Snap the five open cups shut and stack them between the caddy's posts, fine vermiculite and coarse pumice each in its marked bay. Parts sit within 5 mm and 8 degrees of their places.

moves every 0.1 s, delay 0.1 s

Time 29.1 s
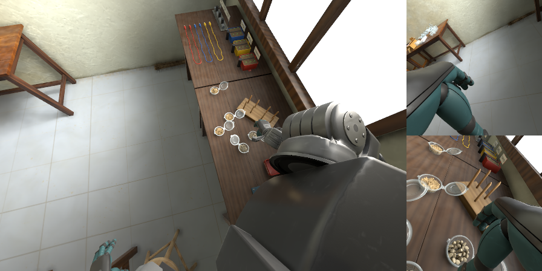C569 R575698330500600500509500600075t515502624i521592625m504592626r487613620e616606238 L421674193500600499560500420096t515512623i521394624m504394625r487393622e471597096

R457475509500488500500e513503527
R452477509500487500500e512508533
R451477509500487500500e507513534
R451477509500486501500e504516536
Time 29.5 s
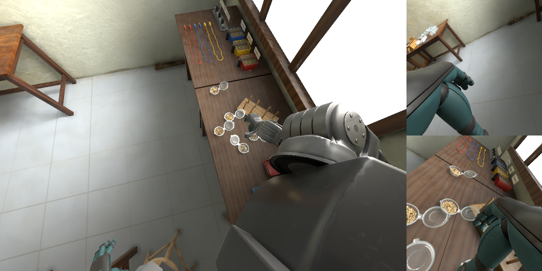C569 R559687333500600500493500600075t515502624i521592625m504592626r487613620e620608246 L421674193500600499560500420096t515512623i521394624m504394625r487393622e471597096

R451477509500486501500e501518539
R452477509500487500500e497520542
R452477509500487500500e489524538
R452477509500486500500e484526538
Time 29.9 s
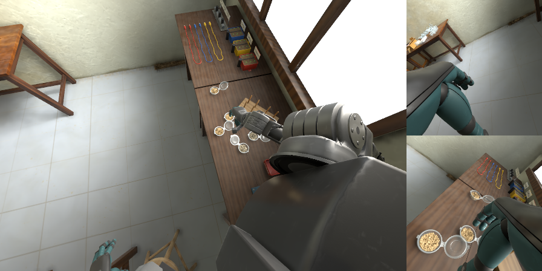C569 R539677337500600500474500596075t515502624i521592625m504592626r487613620e620615263 L421674193500600499560500420096t515512623i521394624m504394625r487393622e471597096

R452477508500486500500e481525543
R452477509500487500500e479522549
R454478509500488501500
R462482507500489501500
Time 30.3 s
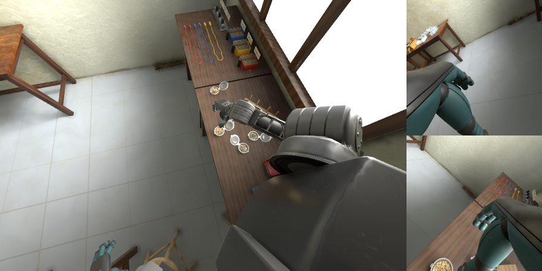C569 R518668341500600501455500589075t515502624i521592625m504592626r487613620e612626281 L421674193500600499560500420096t515512623i521394624m504394625r487393622e471597096

R472486505500492500500
R485493502500496500500
R495497501
hold
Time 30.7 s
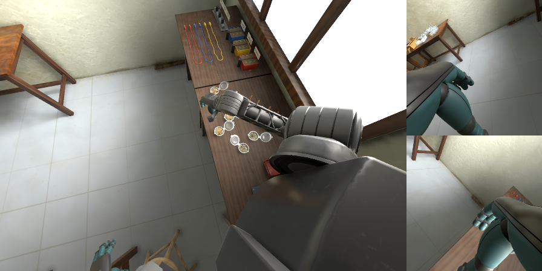C569 R506662343500600501445499584075t515502624i521592625m504592626r487613620e605630293 L421674193500600500560500420096t515512623i521394624m504394625r487393622e471597096

hold
hold
B500500495
B501500488
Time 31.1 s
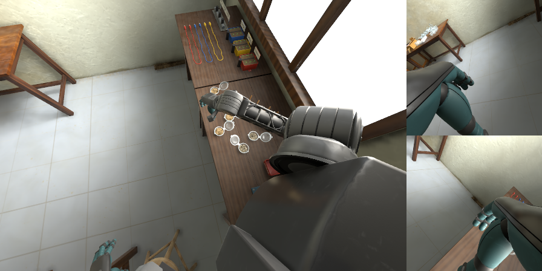C569 R506662343500600501445499584075t515502624i521592625m504592626r487613620e605630293 L421674193500600500560500420096t515512623i521394624m504394625r487393622e471597096

B501501478
B502502469
R500501499 B502502461
B503503453
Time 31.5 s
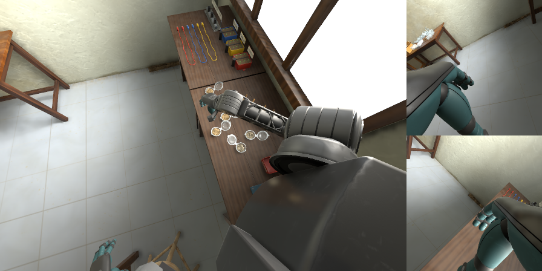C569 R511662345500600501447499585075t515502624i521592625m504592626r487613620e609630293 L422675197500600499558500419096t515512623i521394624m504394625r487393622e470598099

B503503445
B504504438
B504505432
B504505427
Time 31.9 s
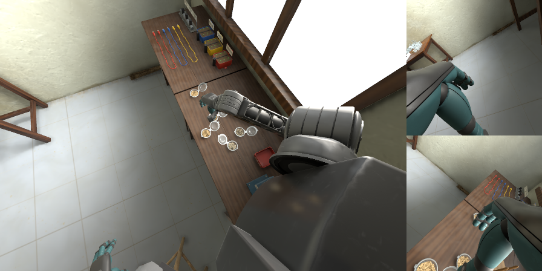C568 R504661347499600501447499585075t515502624i521592625m504592626r487613620e601629295 L415673199500600499558499419096t515512623i521394624m504394625r487393622e463596101

B503505423
B503506419
B503507417
B503507415
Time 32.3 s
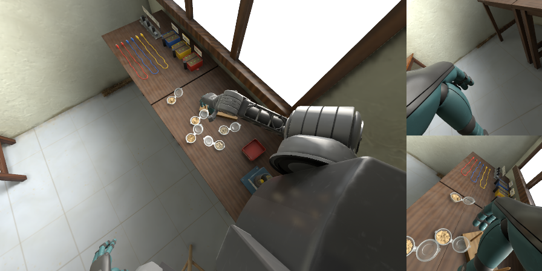C568 R511655347499600501447499585075t515502624i521592625m504592626r487613620e608623295 L422668199500600499558499419096t515512623i521394624m504394625r487393622e471591101

B503507415
L500500500501500500500 B502507415
L500500500 B502507417
B501507420
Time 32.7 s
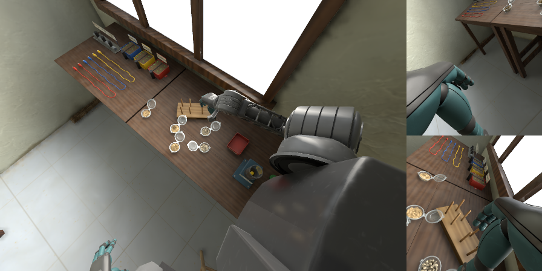C570 R510663343499600501447499585075t515502624i521592625m504592626r487613620e608631290 L421675195500600500558500418096t515512623i521394624m504394625r487393622e469598096

B500507424
B500506428
B501506433
B500505439
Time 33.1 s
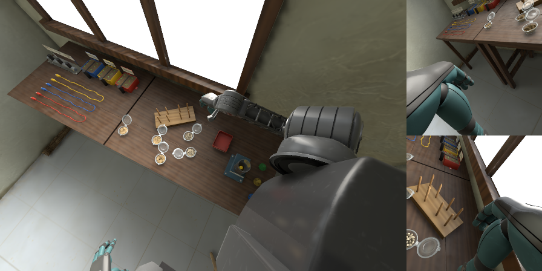C569 R508661345499600500446499584075t515502624i521592625m504592626r487613620e606629294 L421674196500600500559500419096t515512623i521394624m504394625r487393622e470597098

B499504446
B499504453
B500503461
B500502470
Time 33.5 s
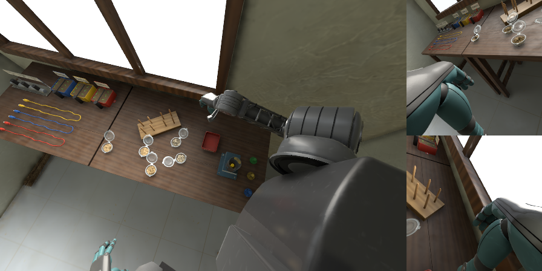C569 R509661344500600501447499585075t515502624i521592625m504592626r487613620e606629291 L420673196500600500558500419096t515512623i521394624m504394625r487393622e468596097

B499501480
B499501489
hold
hold
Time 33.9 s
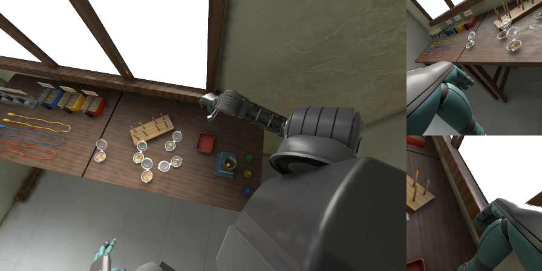C568 R507660347500600501445499584075t515502624i521592625m504592626r487613620e605628296 L421673197500600500560500420096t515512623i521394624m504394625r487393622e471596099

hold
hold
Rt503502501i500503500m500501500
Rt527516501i501515497m500509500r500502499
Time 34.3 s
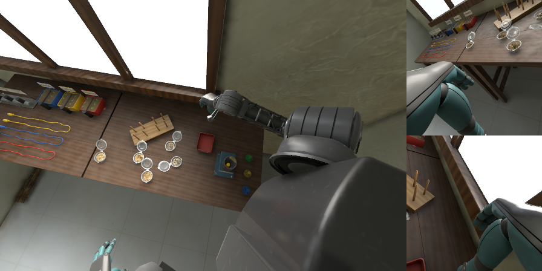C568 R506660347500600501445499584075t515502624i521592625m504592626r487613620e605628297 L421673197500600500560500420096t515512623i521394624m504394625r487393622e472596099

Rt551542489i503531489m500526498r499510495
Rt553567471i505538481m500549486r497519489
Rt524578455i504532479m500544483r496525484
Rt493564458m500532480r497517488
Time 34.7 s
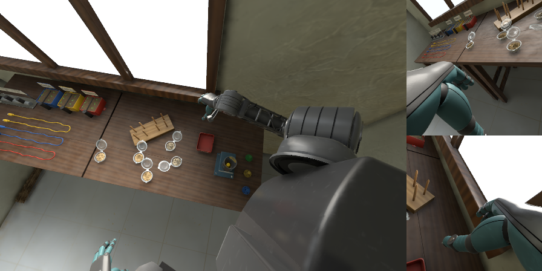C568 R506660347500600501445499584067t566539616i524621616m504620624r486622615e605628297 L421673197500600500560500420096t515512623i521394624m504394625r487393622e472596099

Rt482537476i501509492r498510491
Rt489513492i501505495m500503497r499506493
Rt492500504i502496504m500482512r500498501
Rt492491512i502485513m501426519r502455520
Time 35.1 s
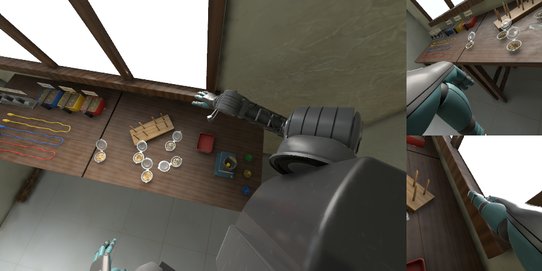C568 R506660347500600501445499584030t561601576i526641600m504651605r483641601e605628297 L421673197500600500560500420096t515512623i521394624m504394625r487393622e472596099

Rt485484516i503479517m501395482r506407503
Rt478482514i501477515m501416447r507405457
Rt481487507m501462446r505443439
Rt488492503i500489505
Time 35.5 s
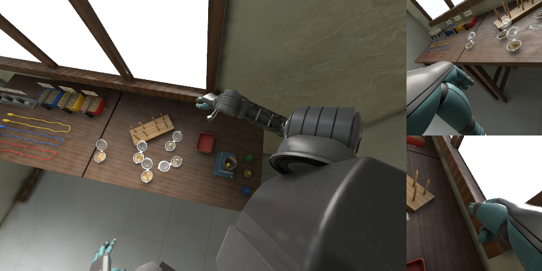C568 R506660347500600501445499584000t544587593i529620616m505545595r488551603e605628297 L421673197500600500560500420096t515512623i521394624m504394625r487393622e472596099

Rt496496500m500500493
Rm500500494r500501496
Rt500498500 Lt503498501i500498499
Rm500500497 Lt530479502i501490496m500493499r500498499
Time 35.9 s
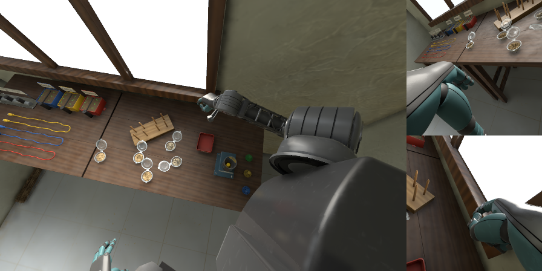C568 R506660347500600501445499584000t533579594i529610621m505540567r490537559e605628297 L421673197500600500560500420096t515512623i521394624m504394625r487393622e472596099

Lt555449491i503474485m500482496r499488496
Lt555422471i505467477m500468489r497480491
Lt521411454i505472477m500463480r496468480
Lt490432460i503482483m500476485r496476482
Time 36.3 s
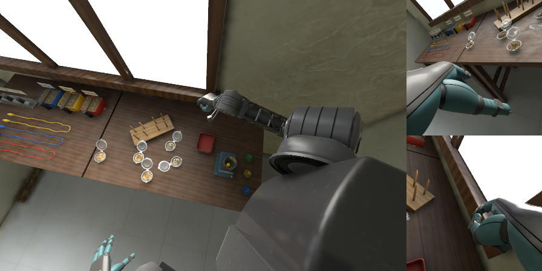C568 R506660347500600501445499584000t533578595i529610621m505540564r490538559e605628297 L421673197500600500560500420078t569467616i524373613m504375621r486382618e472596099

Lt479462477i501492491m501489491
Lt488488494i499499499m501496496r499499499
Lt494502503i494520517m500515511r500508508
Lt493518511i491552528m499563519r502540520
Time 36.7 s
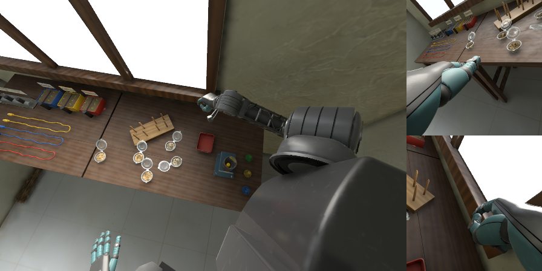C568 R506660347500600501445499584000t533578595i529610621m505540564r490538559e605628297 L421673197500600500560500420030t561400576i526359600m505350606r483358601e472596099

Lt483532511i492578523m500598491r505584504
Lt472543503i496568509m502585456r507590462
Lt470539494m504543451r505556448
Lt480525493r503517462
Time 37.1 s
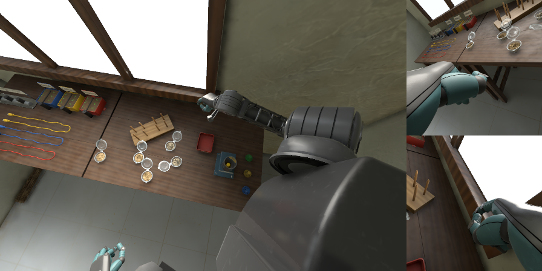C568 R506660347500600501445499584000t533578595i529610621m505540564r490538559e605628297 L421673197500600500560500420000t543429588i516432629m504447602r488443607e472596099

Li500505499
Lt496505498i501504499r500501495
R499500498500498500500 L500501504500502500500t497503499i501505499
R496500494500492501500 L501503513500506500500t498502499
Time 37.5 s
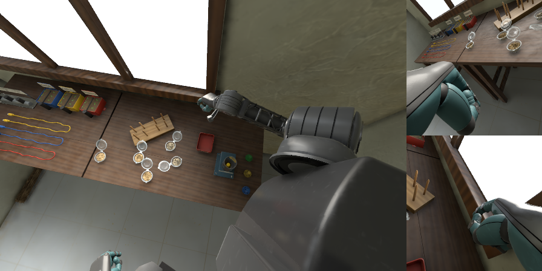C568 R506660347500600501445499584000t533578595i529610621m505540564r490538559e605628297 L421673197500600500560500420000t523454581i517448626m506457575r490460569e472596099

R491502490500485501500 L503505525500512500500e489518513
R487506485499478502500 L505508537500518500500e487531522
R484511481499472503500 L506510547500523500500e483537530
R483515478500469503500 L506511551500525500500e480538537
